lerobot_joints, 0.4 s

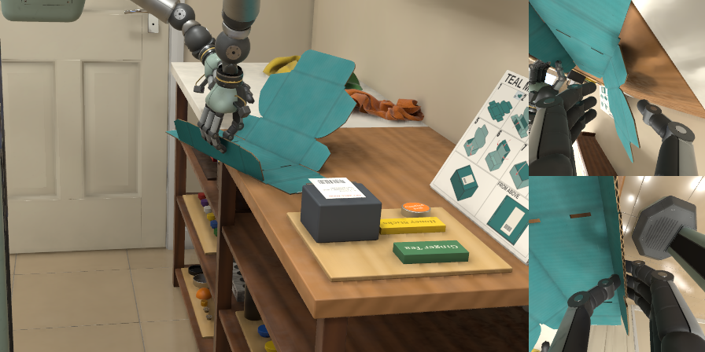R joints 94 21 -126 109 -43 -5 -28, 429 -40 937, -2 21 -98, -93 -35 -6, 0, tips 0 -2 143, 23 11 146, 0 13 145, -23 15 146. L joints 32 69 -63 96 -22 27 -24, 523 241 978, 35 -80 -48, 78 54 -33, 60, tips 0 40 145, 23 -38 146, 0 -38 147, -23 -38 147. Torso joints 883. Base. Camera 72 -1895 1489, 23 92 -32, 97 -22 5
{"right_j1.pos": 94.0, "right_j2.pos": 21.2, "right_j3.pos": -126.2, "right_j4.pos": 109.0, "right_j5.pos": -43.4, "right_j6.pos": -4.7, "right_j7.pos": -28.0, "right_grip.pos": 0, "right_thumb_x.pos": 0.0, "right_thumb_y.pos": -2.1, "right_thumb_z.pos": 143.3, "right_index_x.pos": 23.0, "right_index_y.pos": 10.8, "right_index_z.pos": 145.7, "right_middle_x.pos": 0.0, "right_middle_y.pos": 13.1, "right_middle_z.pos": 144.8, "right_ring_x.pos": -23.0, "right_ring_y.pos": 14.6, "right_ring_z.pos": 146.0, "left_j1.pos": 32.3, "left_j2.pos": 69.1, "left_j3.pos": -63.3, "left_j4.pos": 96.1, "left_j5.pos": -22.4, "left_j6.pos": 27.0, "left_j7.pos": -24.4, "left_grip.pos": 47, "left_thumb_x.pos": 0.0, "left_thumb_y.pos": 39.6, "left_thumb_z.pos": 144.8, "left_index_x.pos": 23.0, "left_index_y.pos": -37.8, "left_index_z.pos": 146.3, "left_middle_x.pos": 0.0, "left_middle_y.pos": -37.7, "left_middle_z.pos": 146.7, "left_ring_x.pos": -23.0, "left_ring_y.pos": -37.9, "left_ring_z.pos": 146.7, "t1.pos": 882.6, "forward.pos": 0.0, "left.pos": 0.0, "turn_left.pos": 0.0}

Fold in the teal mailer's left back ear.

{"right_j1.pos": 94.0, "right_j2.pos": 21.2, "right_j3.pos": -126.3, "right_j4.pos": 108.8, "right_j5.pos": -43.4, "right_j6.pos": -4.5, "right_j7.pos": -28.1, "right_grip.pos": 0, "right_thumb_x.pos": 0.0, "right_thumb_y.pos": 14.9, "right_thumb_z.pos": 133.3, "right_index_x.pos": 23.0, "right_index_y.pos": -2.2, "right_index_z.pos": 139.7, "right_middle_x.pos": 0.0, "right_middle_y.pos": 2.2, "right_middle_z.pos": 140.6, "right_ring_x.pos": -23.0, "right_ring_y.pos": 0.6, "right_ring_z.pos": 140.0, "left_j1.pos": 39.9, "left_j2.pos": 63.9, "left_j3.pos": -69.2, "left_j4.pos": 99.3, "left_j5.pos": -34.5, "left_j6.pos": 7.6, "left_j7.pos": -40.7, "left_grip.pos": 48, "left_thumb_x.pos": 0.0, "left_thumb_y.pos": 39.4, "left_thumb_z.pos": 144.8, "left_index_x.pos": 23.0, "left_index_y.pos": -38.1, "left_index_z.pos": 146.3, "left_middle_x.pos": 0.0, "left_middle_y.pos": -38.0, "left_middle_z.pos": 146.7, "left_ring_x.pos": -23.0, "left_ring_y.pos": -38.2, "left_ring_z.pos": 146.7, "t1.pos": 882.6, "forward.pos": 0.0, "left.pos": -0.1, "turn_left.pos": 0.0}
